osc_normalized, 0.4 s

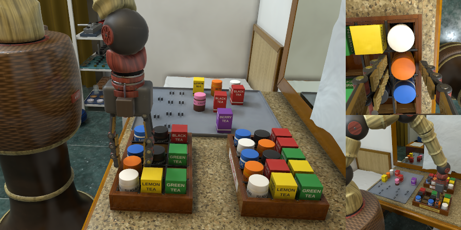R 493 -349 75, 0 1 -100, -100 -9 0, 55. Base. Camera 658 -889 459, -12 89 -44, 99 15 2

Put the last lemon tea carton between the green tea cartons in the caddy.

[0.003, 0.004, 0.082, 0.000, 0.000, 0.000, 0.17, 0.000, 0.000, 0.000]
